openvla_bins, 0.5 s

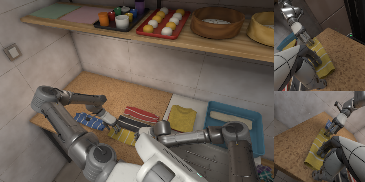R 41 328 1079, 1 71 71, -91 -28 29, 49, tips 13 18 134, 25 84 135, 7 83 135, -11 43 72. L -168 271 1155, 10 73 67, -91 -21 36, 50, tips 13 -18 134, 26 -84 135, 6 -84 135, -11 -44 71. Base. Camera 1806, -5 -72 -69

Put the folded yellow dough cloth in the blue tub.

128 130 129 128 128 128 121 128 128 128 128 128 128 128 128 128 128 128 128 128 131 131 128 128 128 123 128 128 128 128 128 128 128 128 128 128 128 128 128 128 128
